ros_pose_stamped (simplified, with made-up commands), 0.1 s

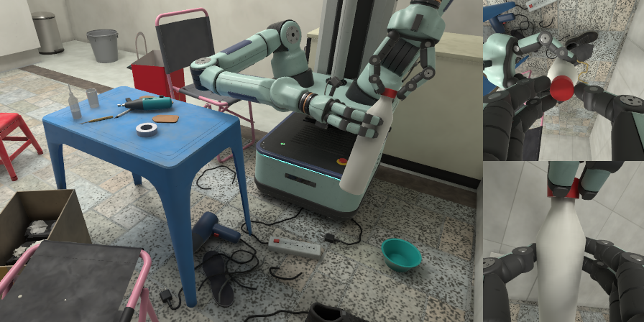R 594 277 644, 24 97 0, 91 -22 36, 50, tips 0 -42 176, 15 31 177, -15 31 177. L 558 284 732, 35 -8 -93, -5 99 -10, 29, tips 0 27 177, 15 -28 179, -15 -21 178. Camera 1383 370 1011, -72 -43 -54, -52 86 2
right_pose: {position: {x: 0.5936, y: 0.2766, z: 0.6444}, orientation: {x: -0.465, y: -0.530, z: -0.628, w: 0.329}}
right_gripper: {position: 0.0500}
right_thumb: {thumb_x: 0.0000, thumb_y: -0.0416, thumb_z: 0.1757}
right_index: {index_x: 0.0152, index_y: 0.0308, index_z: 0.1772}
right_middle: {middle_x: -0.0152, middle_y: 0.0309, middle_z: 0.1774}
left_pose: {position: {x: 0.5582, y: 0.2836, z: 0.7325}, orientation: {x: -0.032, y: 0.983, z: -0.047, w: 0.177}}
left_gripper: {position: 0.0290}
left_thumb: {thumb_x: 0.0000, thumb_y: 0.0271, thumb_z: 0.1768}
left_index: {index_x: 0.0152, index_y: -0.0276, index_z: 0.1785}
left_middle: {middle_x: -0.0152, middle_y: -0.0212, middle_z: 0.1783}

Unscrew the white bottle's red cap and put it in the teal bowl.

right_pose: {position: {x: 0.5935, y: 0.2767, z: 0.6443}, orientation: {x: -0.465, y: -0.530, z: -0.628, w: 0.329}}
right_gripper: {position: 0.0355}
right_thumb: {thumb_x: 0.0000, thumb_y: -0.0081, thumb_z: 0.1655}
right_index: {index_x: 0.0152, index_y: 0.0043, index_z: 0.1674}
right_middle: {middle_x: -0.0152, middle_y: 0.0053, middle_z: 0.1690}
left_pose: {position: {x: 0.5572, y: 0.2853, z: 0.7324}, orientation: {x: -0.183, y: 0.966, z: -0.077, w: 0.168}}
left_gripper: {position: 0.0265}
left_thumb: {thumb_x: 0.0000, thumb_y: 0.0269, thumb_z: 0.1775}
left_index: {index_x: 0.0152, index_y: -0.0256, index_z: 0.1785}
left_middle: {middle_x: -0.0152, middle_y: -0.0202, middle_z: 0.1783}
